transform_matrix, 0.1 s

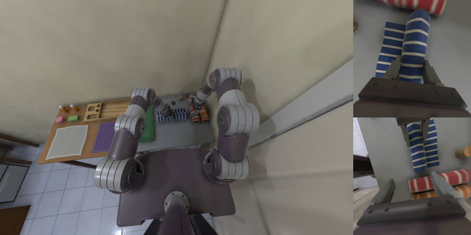R 480 -154 164, -1 31 -95, 100 0 -1, 94. L 512 -16 46, -1 -48 -88, -100 -1 2, 54. Base. Camera 10 -6 913, 49 -4 -87, -8 -100 0
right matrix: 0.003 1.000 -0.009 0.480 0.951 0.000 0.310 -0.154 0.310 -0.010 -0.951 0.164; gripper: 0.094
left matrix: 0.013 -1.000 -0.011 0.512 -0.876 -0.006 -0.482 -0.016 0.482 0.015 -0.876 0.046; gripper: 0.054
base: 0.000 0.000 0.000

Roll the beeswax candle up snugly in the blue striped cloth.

right matrix: 0.003 1.000 -0.010 0.481 0.951 0.000 0.311 -0.154 0.311 -0.011 -0.951 0.164
left matrix: 0.091 -0.984 -0.155 0.519 -0.879 -0.006 -0.477 -0.015 0.468 0.180 -0.865 0.045; gripper: 0.040
